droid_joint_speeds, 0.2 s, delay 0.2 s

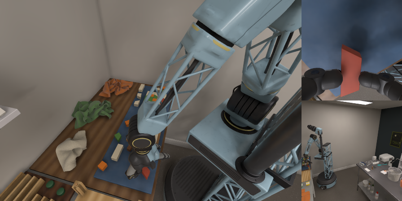R joints -88 27 -20 131 18 26 144, 225 437 61, 1 -4 -100, -3 -100 4, 22, tips 0 -25 158, 30 115 165, 0 20 160, -30 116 164. Torso joints 514. Camera 16 606 687, 56 -51 -65, -66 -75 3

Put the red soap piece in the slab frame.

[0.25, -0.17, -0.33, 0.31, 0.22, -0.08, 0.32, 0.96, 0.000, 0.000, 0.000, 0.000, -0.005, 0.002, 0.000, 0.000, 0.000, 0.000, -0.024, 0.016, 0.000]
